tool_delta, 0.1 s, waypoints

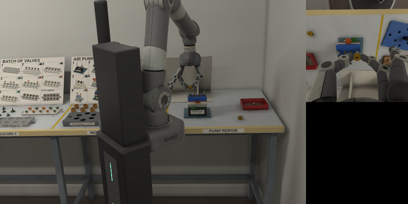R 163 545 1774, 0 100 -1, -99 0 15, 19, tips 0 -22 175, 30 99 175, 0 20 177, -30 108 170. Base. Camera 1521, -2 33 94, 100 5 0

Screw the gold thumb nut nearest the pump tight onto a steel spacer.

R492502506500500500485t500522490i500500500m500466483r500501500 B500500500
